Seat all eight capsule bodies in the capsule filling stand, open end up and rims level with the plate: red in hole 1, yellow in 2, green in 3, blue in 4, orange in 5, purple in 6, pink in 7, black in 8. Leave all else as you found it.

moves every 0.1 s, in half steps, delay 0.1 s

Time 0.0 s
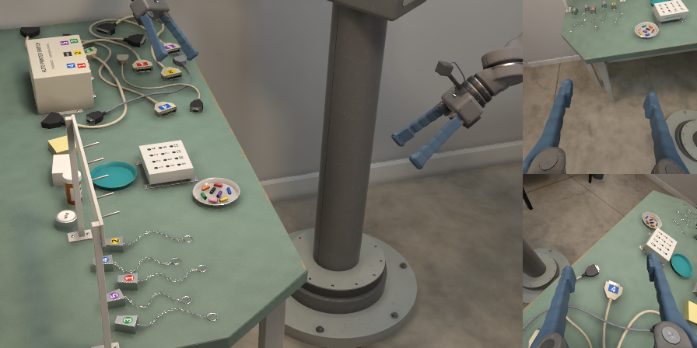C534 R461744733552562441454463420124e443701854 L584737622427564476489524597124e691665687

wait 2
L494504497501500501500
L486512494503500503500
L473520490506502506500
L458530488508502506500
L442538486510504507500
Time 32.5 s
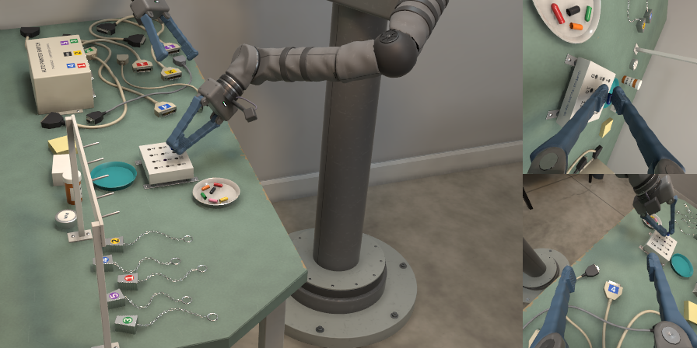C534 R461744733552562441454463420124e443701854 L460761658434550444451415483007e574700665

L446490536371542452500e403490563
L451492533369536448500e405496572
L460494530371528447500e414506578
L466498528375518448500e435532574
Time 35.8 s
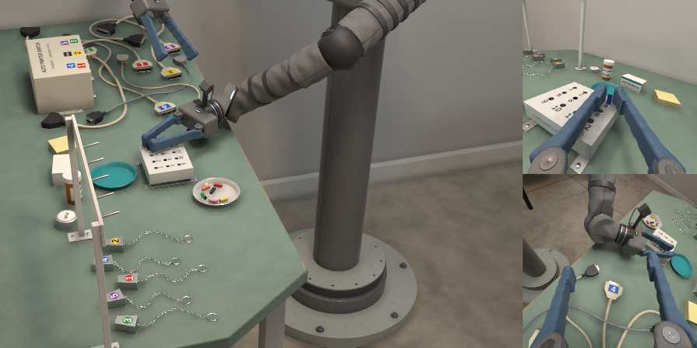C534 R461744733552562441454463420124e443701854 L447765666428504431431498572012e554711686

L488498487
L490500490
hold
hold
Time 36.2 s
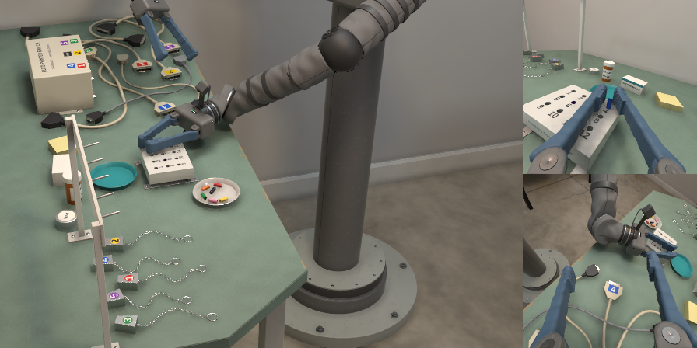C534 R461744733552562441454463420124e443701854 L445764665428504431431498572012e554712687

hold
hold
L500500500500500500496
hold
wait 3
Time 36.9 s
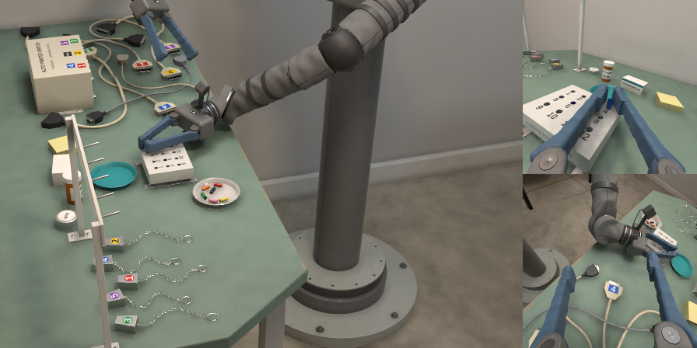C534 R461744733552562441454463420124e443701854 L445764664428504431431498572006e554712687

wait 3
L501500501
L504500504
L507500507
L510500507
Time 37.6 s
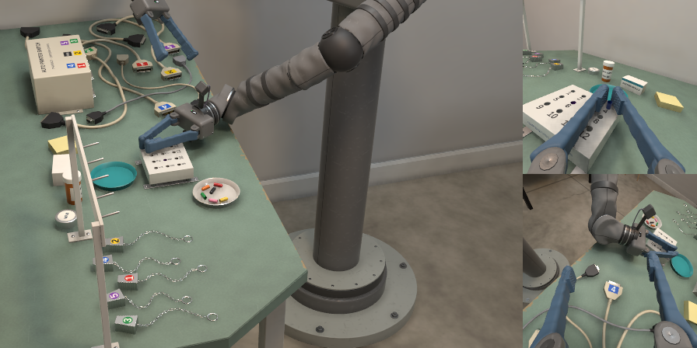C534 R461744733552562441454463420124e443701854 L445764665428504431431498572006e555712686

L508500509
L507500507
hold
hold
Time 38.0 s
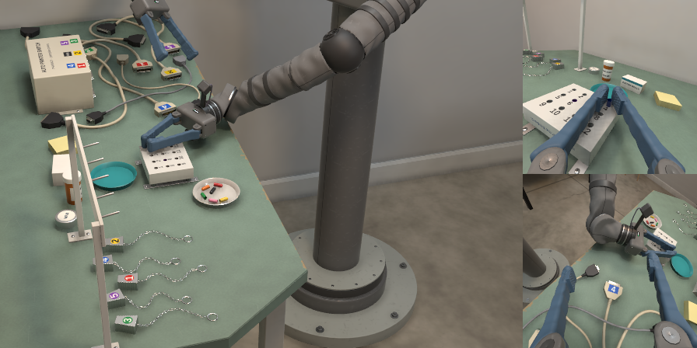C534 R461744733552562441454463420124e443701854 L446764666428504431431498572006e555712686

hold
L501500501500500500506
hold
hold
hold
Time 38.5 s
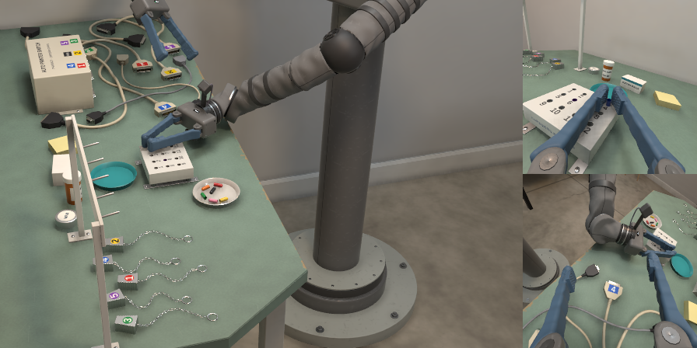C534 R461744733552562441454463420124e443701854 L447764666428504431431498572011e555712686

hold
hold
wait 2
L501492496506500492500
L504486493513500482500
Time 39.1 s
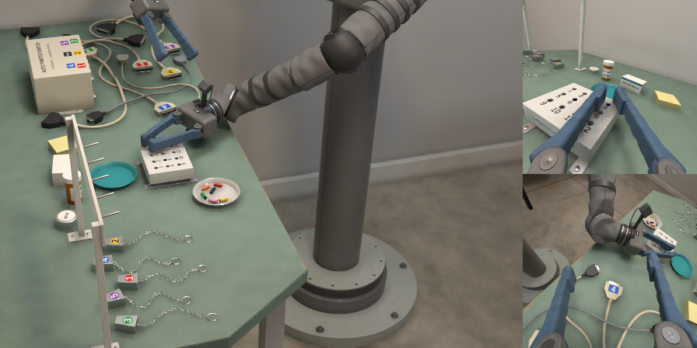C534 R461744733552562441454463420124e443701854 L447764666428506431431499572012e556712685

L516482482522502468500
L530488471531504457488
L550492454535506453500e544386416
L566496442536506451500
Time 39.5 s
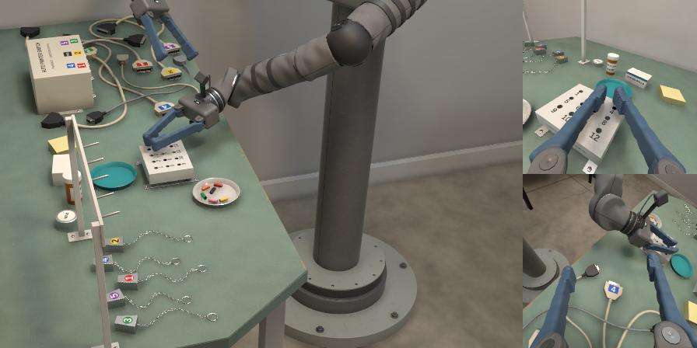C534 R461744733552562441454463420124e443701854 L451762662430527434432502573012e560700675

L579498432535506453500
L588500427535506455500
L592502425533508457500
L595504423533508457511
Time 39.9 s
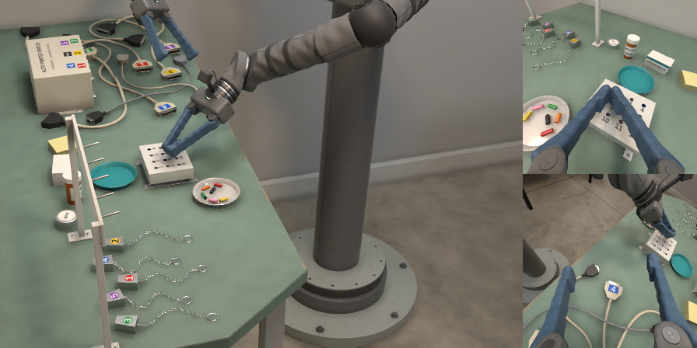C534 R461744733552562441454462420124e443701854 L463762652438554443435505576000e570683664

L595506423535508458500e570412460
L595508423535508458500e569432465
L591512424536508457500e564458472
L585516429538510455500e550476480
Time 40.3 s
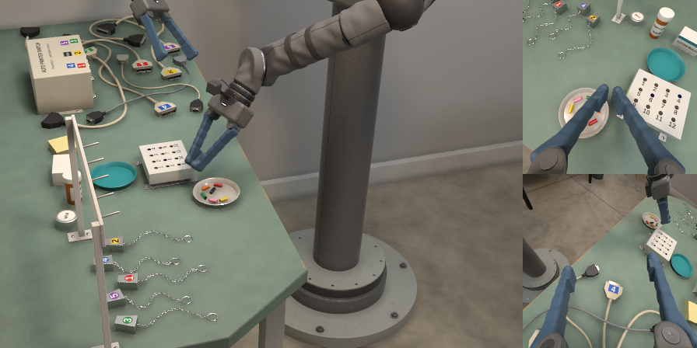C534 R461744733552562441454462420124e443701854 L478764639451576457439505579011e581671658

L572524442540510456500
L556534457539512457500
L534544475530510468500
L517548492520508481500
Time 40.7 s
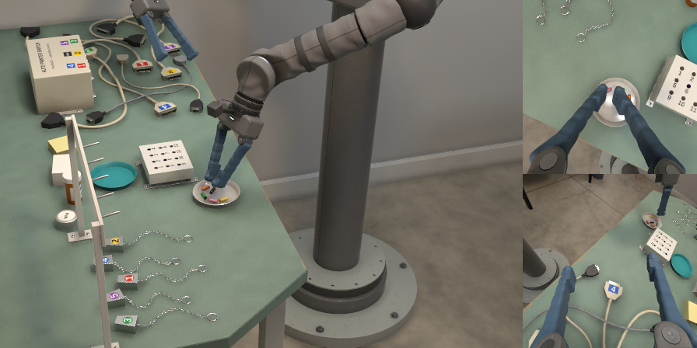C534 R461744733552562441454463420124e443701854 L488768631468592476444502583011e584672657

L507536499
L504522501504502496500
hold
L500504500
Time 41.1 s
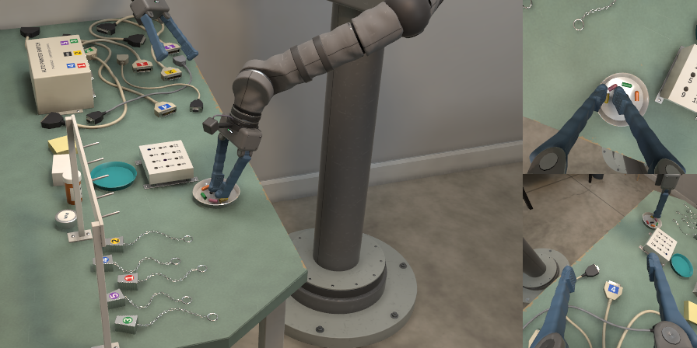C534 R461744733552562441454463420124e443701854 L489773631471594481446500584011e582676657

hold
hold
L500504500
L501510499
L503514500
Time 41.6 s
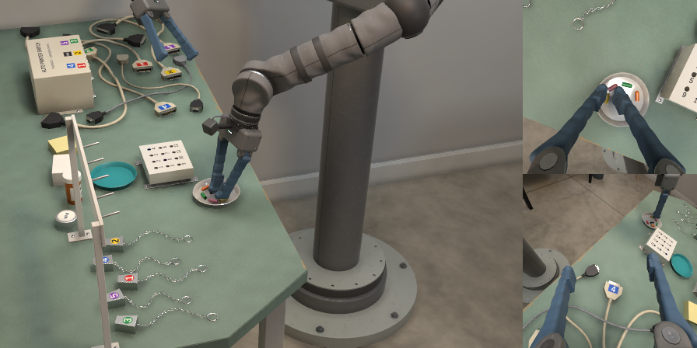C534 R461744733552562441454463420124e443701854 L489773631471594481446500584011e582676657

L501516499
L500514500
L500512500
L499510501
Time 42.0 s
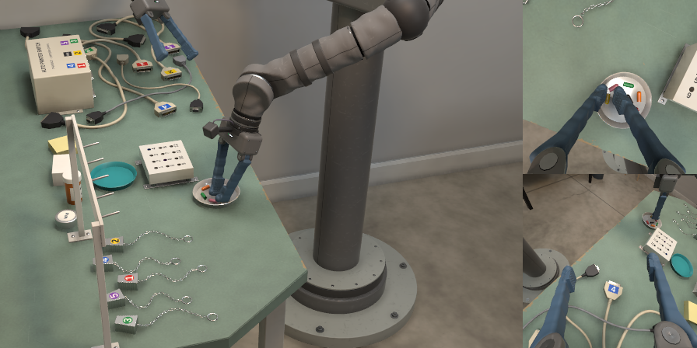C534 R461744733552562441454463420124e443701854 L489775631471594481446500584011e582678657

L497506503
L496504504
L494502503
hold
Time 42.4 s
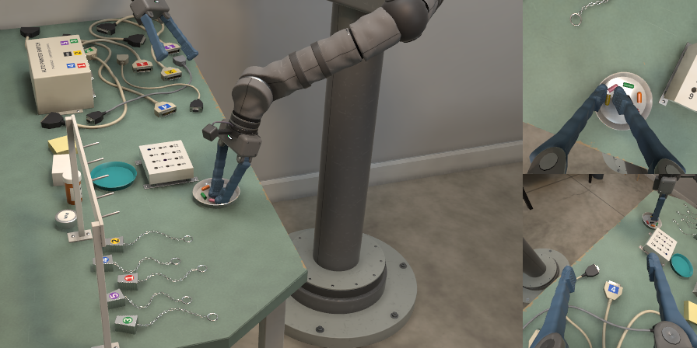C534 R461744733552562441454463420124e443701854 L489776631471594481446500584011e581678658

L499502499
hold
hold
hold
hold
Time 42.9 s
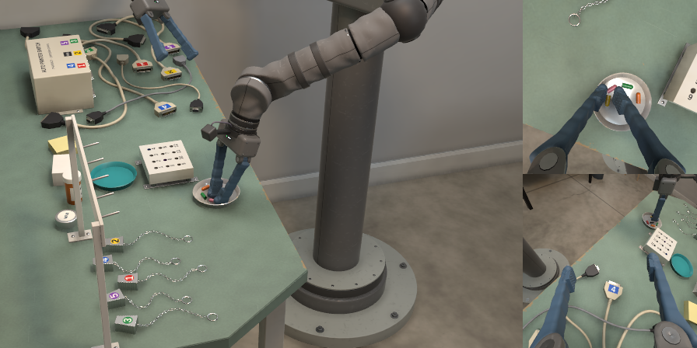C534 R461744733552562441454463420124e443701854 L488776631471594481446500584011e581679658

L500498500
hold
hold
L500500500
L500502500
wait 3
L500500500500500500497
hold
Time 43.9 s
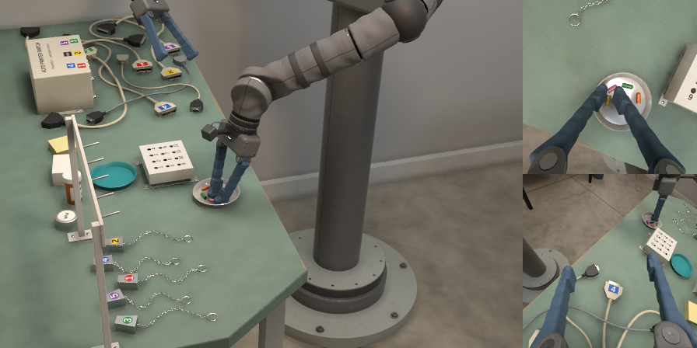C534 R461744733552562441454463420124e443701854 L488777631471594481446500584011e581679658

hold
hold
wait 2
L500478500e501478499
L500456500497498503500
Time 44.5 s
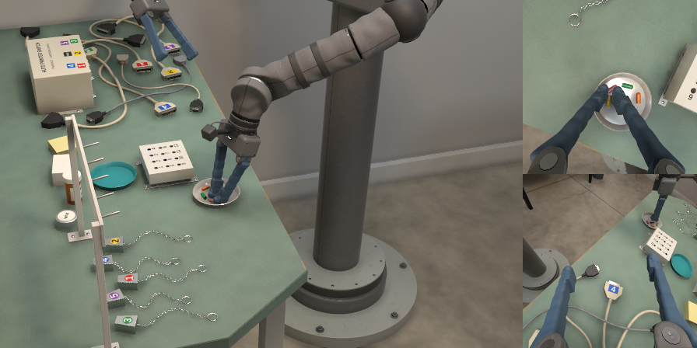C534 R461744733552562441454463420124e443701854 L489776631471594481446500584007e581678658

L494432500487494515500
L489424505475492526500
L474430516467490538500e538462485
L456440529462488545500e528498489
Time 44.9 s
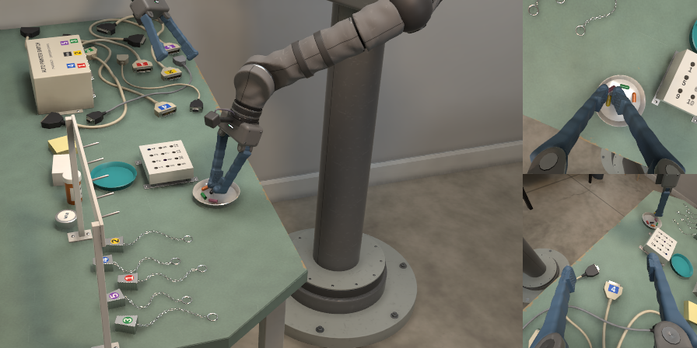C534 R461744733552562441454463420124e443701854 L488767631465590473443502582007e585669656

L437456541462488547500
L421466548464490549500
L410476553465490550500
L406484558465492550500
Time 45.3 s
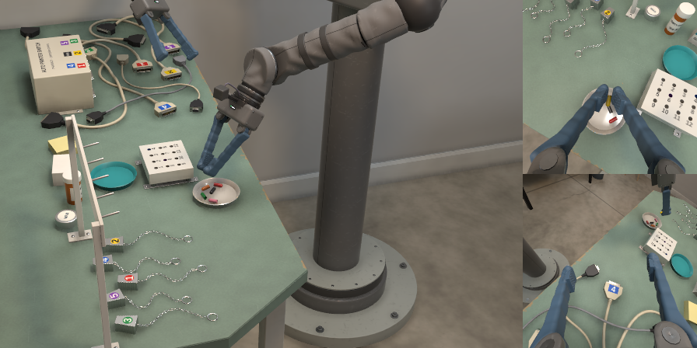C534 R461744733552562441454463420124e443701854 L479760637448572454438505578007e585676656

L404488559465492550500
L405492560465492550500
L410494556464492552500
L417498555464492552500
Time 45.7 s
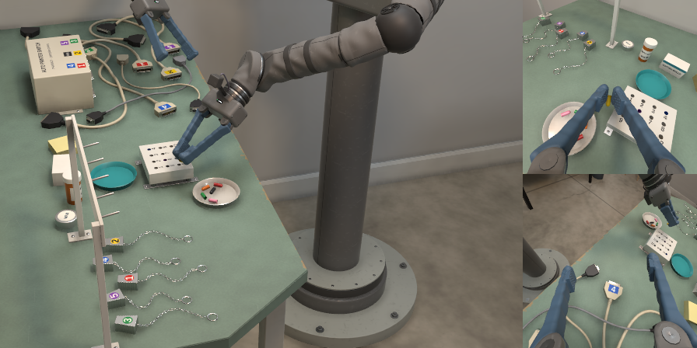C534 R461744733552562441454463420124e443701854 L464758645435547440433502574007e576692662

L430502548464494552500
L445506541465494550500e448606578
L464512529471496542500
L480518519478498532500
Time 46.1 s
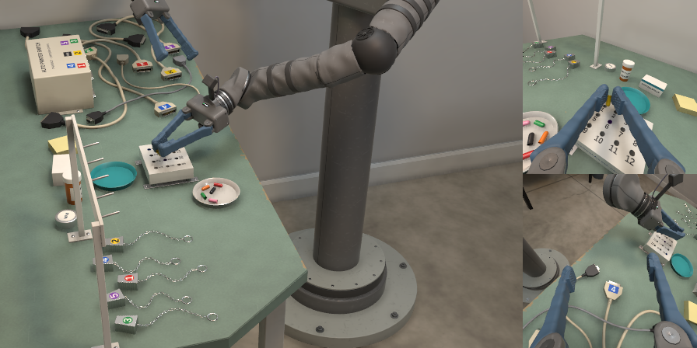C534 R461744733552562441454463420124e443701854 L452759653429514431431497572007e567709673

L491516511485500520500
hold
hold
hold
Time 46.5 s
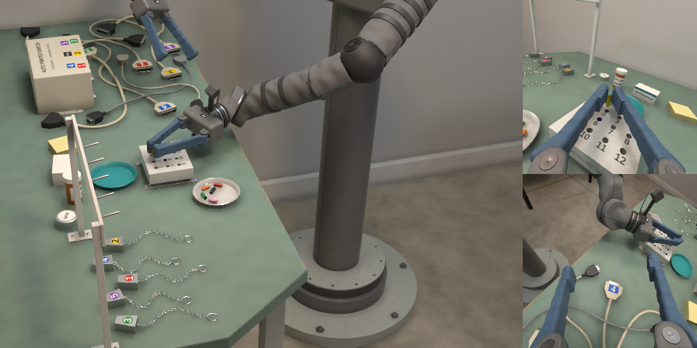C534 R461744733552562441454463420124e443701854 L451761654428504431431496572007e566714677

hold
hold
L501506501
L503512503
L503516503
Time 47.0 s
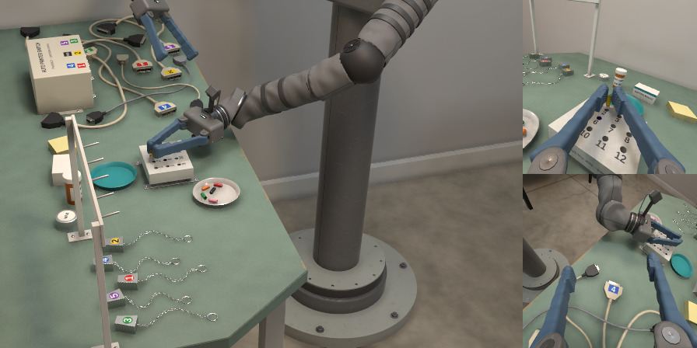C534 R461744733552562441454463420124e443701854 L451761654428503431431496572007e566715678

L501516501
hold
hold
hold
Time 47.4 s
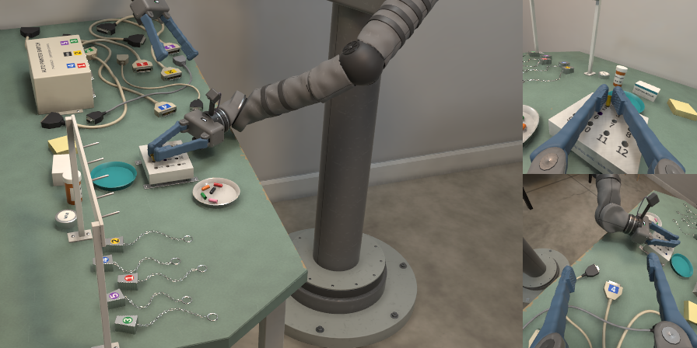C534 R461744733552562441454463420124e443701854 L451763655428503431431496572007e565716679

hold
L500502500500500500505
hold
hold
hold
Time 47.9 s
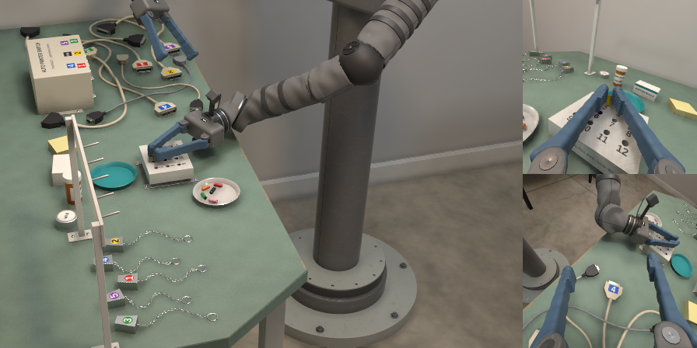C534 R461744733552562441454463420124e443701854 L451763655428503431431496572007e565716679

hold
hold
hold
hold
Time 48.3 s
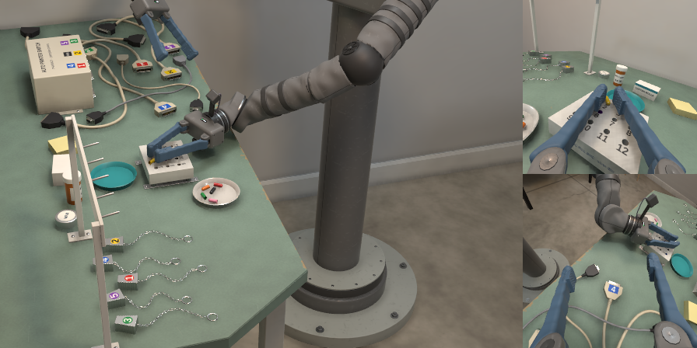C534 R461744733552562441454463420124e443701854 L451764655428503431431496572012e565716679

L497500497
L493502493
L490502490
L488504487
L489502488
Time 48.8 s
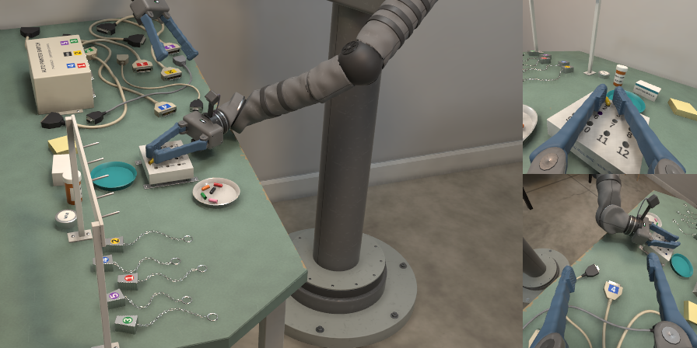C534 R461744733552562441454463420124e443701854 L450764653428503431431496572012e564716679

L490502490
hold
hold
hold
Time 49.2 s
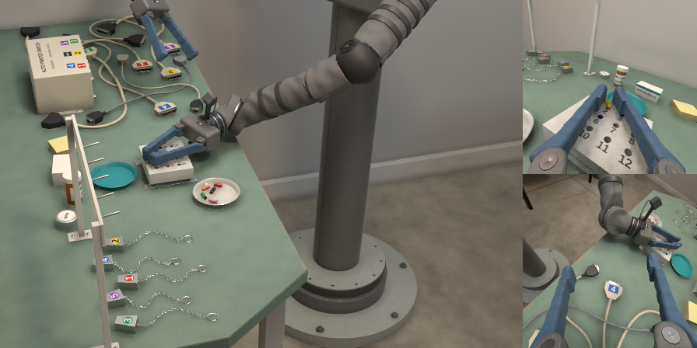C534 R461744733552562441454463420124e443701854 L449764652428503431431496572012e564716680

hold
L500502500500500500497
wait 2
L500500500
hold
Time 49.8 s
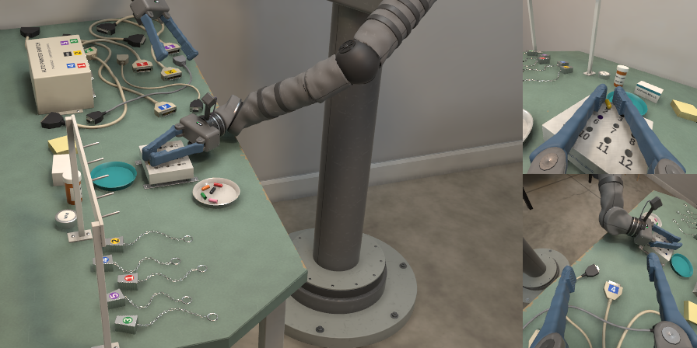C534 R461744733552562441454463420124e443701854 L449764652428503431431496572008e563716680

hold
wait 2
L501500501
L504500504
L507500507
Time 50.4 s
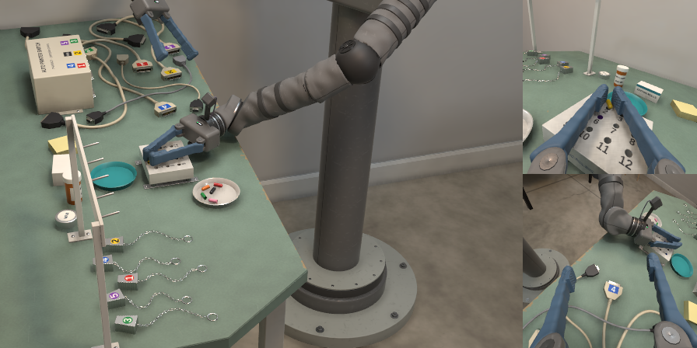C534 R461744733552562441454463420124e443701854 L449764652428503431431496572007e564716680

L508500509
L508500509
L507500507
L506500506
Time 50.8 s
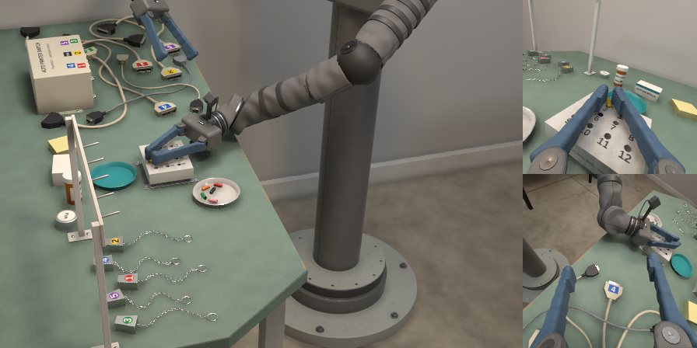C534 R461744733552562441454463420124e443701854 L450764654428503431431496572007e565716679

hold
L501500501
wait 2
L500500500500500500505
hold
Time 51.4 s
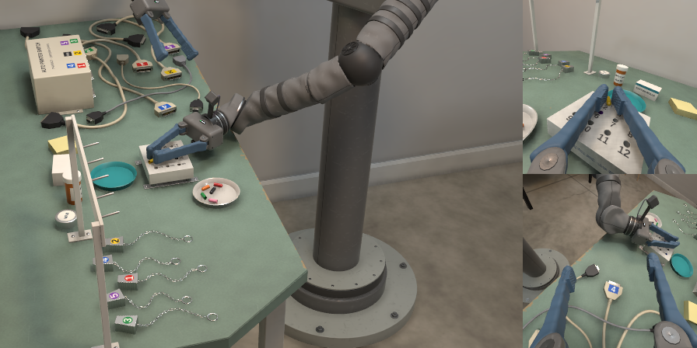C534 R461744733552562441454463420124e443701854 L451764654428503431431496572007e565716679

hold
hold
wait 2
L499492499509498492500
L499484496516498482500
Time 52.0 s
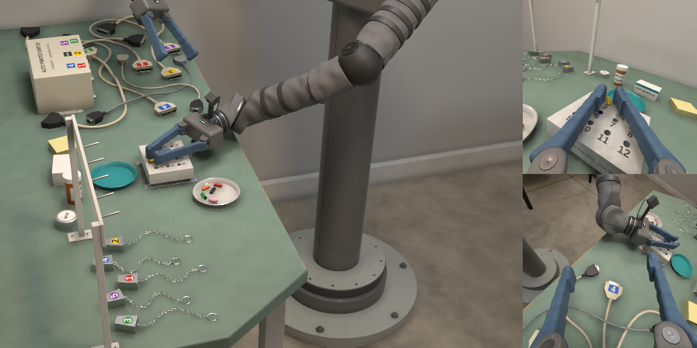C534 R461744733552562441454463420124e443701854 L451764654428504431431496572012e565716679

L497480494530498468500e504430458
L497486494539500457488e499410453
L494492497546500450500e492398460
L494498497551500446500
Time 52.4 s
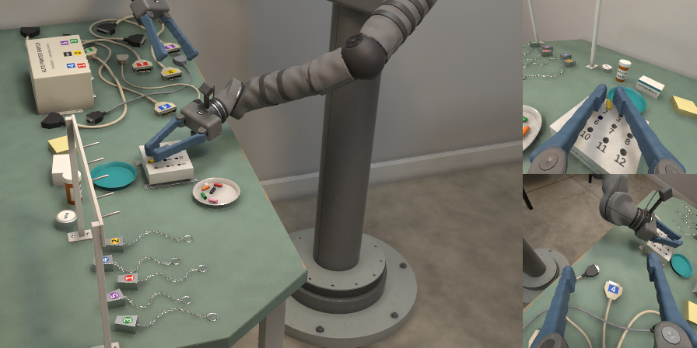C534 R461744733552562441454463420124e443701854 L450762653431525432429496571012e565705673

L494502497552500444500
L494502500553500443500
L496504499553500443500
L496504499552500444511
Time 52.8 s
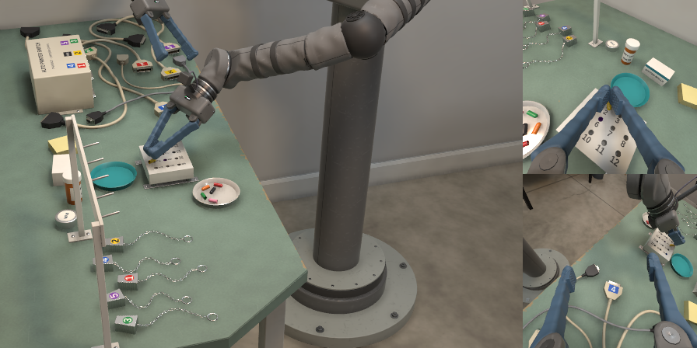C534 R461744733552562441454463420124e443701854 L450762652444561444428498570000e561691671

L496504501553500446500
L497504503550500449500
L498506507545502457500
L500508508535502467500
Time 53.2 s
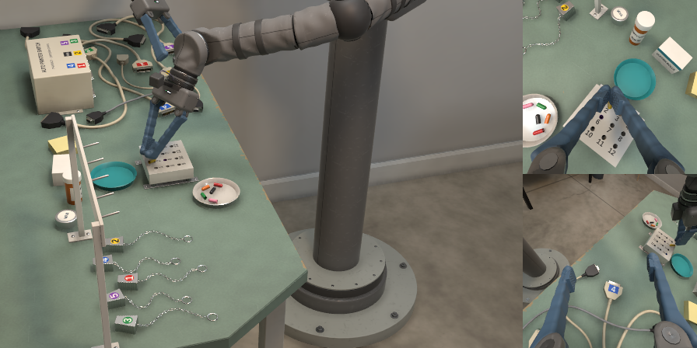C534 R461744733552562441454463420124e443701854 L449763651468588466427500569010e551687680

L503508509523502478500
hold
hold
hold
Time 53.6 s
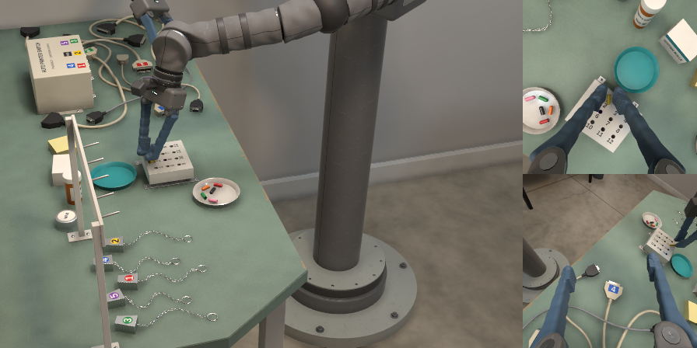C534 R461744733552562441454463420124e443701854 L449764652476594475428500570011e544688689

hold
hold
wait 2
L499508501500504500500
L499514501500506500500
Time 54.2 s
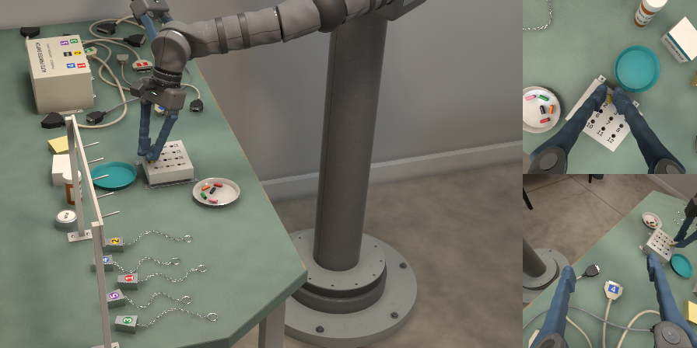C534 R461744733552562441454463420124e443701854 L449764652477594475428500570011e544689689

L499520501
L499518501
L499516499
L499512499
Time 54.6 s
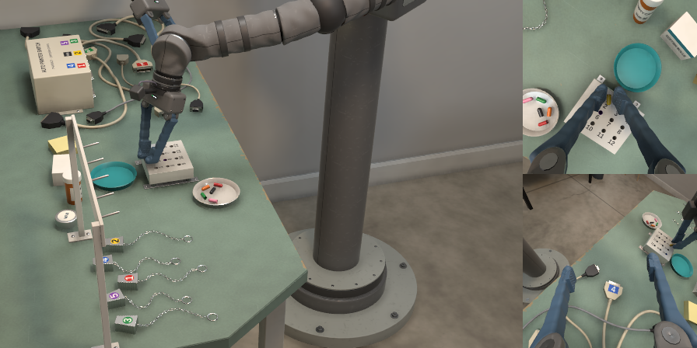C534 R461744733552562441454463420124e443701854 L449767652476594476430500571011e544690690

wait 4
L500502500
hold
hold
L500500500
L500496500
L500498500
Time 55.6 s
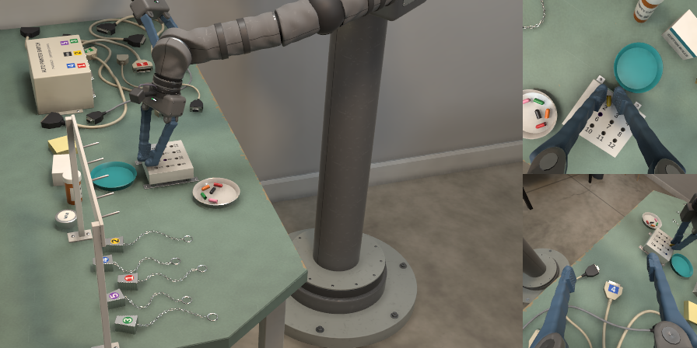C534 R461744733552562441454463420124e443701854 L449768652476594476430500571011e543691690

L500500500
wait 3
L500500500500500500497
hold
hold
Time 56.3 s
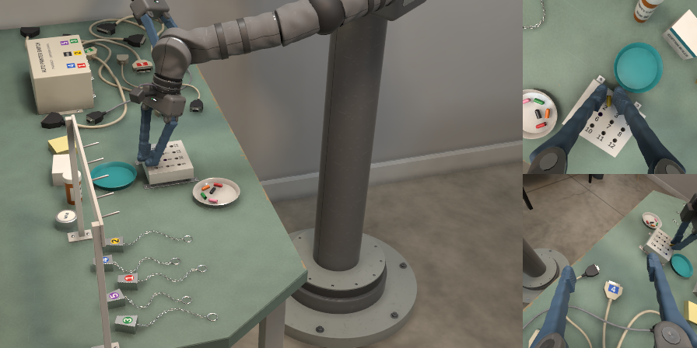C534 R461744733552562441454463420124e443701854 L449768652476594476430500571011e543691690

hold
hold
hold
L500484500494500506500
L499468499487500512500
